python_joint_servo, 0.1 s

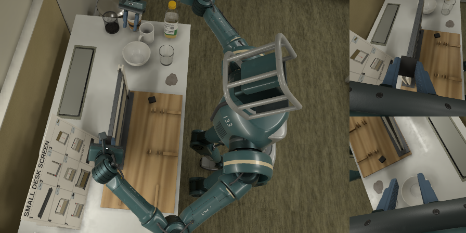R joints 103 57 -94 50 -57 95 -79, 546 -429 319, 11 51 -85, 97 -23 -1, 38. L joints 78 44 -54 86 -73 77 -52, 550 138 352, 19 -71 -67, -98 -5 -22, 29. Torso joints 379. Base. Camera 317 510 1443, -1 -41 -91, -100 -8 4
right.servo_j([1.798, 0.997, -1.643, 0.875, -0.998, 1.666, -1.383])
right.gripper.move(0.038)
left.servo_j([1.353, 0.770, -0.948, 1.505, -1.282, 1.346, -0.914])
left.gripper.move(0.029)
torso.move(0.379)
base.move(0.000, 0.000, 0.000)

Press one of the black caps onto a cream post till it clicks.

left.servo_j([1.345, 0.744, -0.984, 1.473, -1.316, 1.372, -0.958])
left.gripper.move(0.000)
